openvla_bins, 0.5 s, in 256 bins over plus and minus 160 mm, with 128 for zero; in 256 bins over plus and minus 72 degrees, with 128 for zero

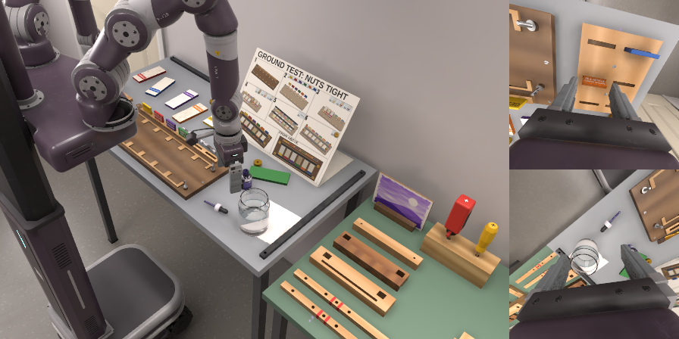R -67 14 1201, -2 73 68, -35 -64 68, 94. L -557 -278 1686, -2 74 67, -72 -48 50, 59. Base. Camera 1828, 2 -74 -68

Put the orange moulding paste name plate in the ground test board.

128 128 128 128 128 128 255 128 139 139 128 129 128 51 128 128 128
